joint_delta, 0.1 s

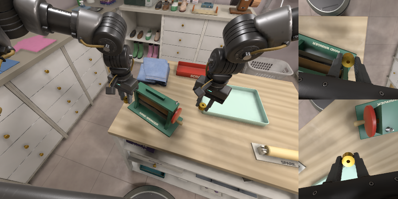R joints 124 20 -128 116 -54 18 -146, 476 -177 165, 0 0 -100, 54 84 0, 28. L joints 113 19 -113 110 -69 15 154, 488 145 155, 0 0 -100, 42 91 0, 29. Torso joints 736. Base. Camera 127 8 589, 65 7 -76, 10 -99 0

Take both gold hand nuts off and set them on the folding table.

R419531510501473423497490 L451512479550523424510490
